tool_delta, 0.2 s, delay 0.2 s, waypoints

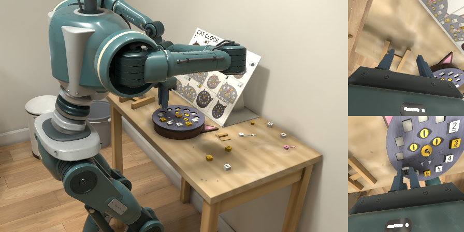R -12 657 1315, 0 100 0, 52 0 -86, 17. L -59 640 1516, -1 100 -1, 84 0 -55, 60. Base. Camera 1519, 2 47 88, 100 -4 0

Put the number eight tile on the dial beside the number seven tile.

R501501516500499501493 L500500500500500498500 B500500500
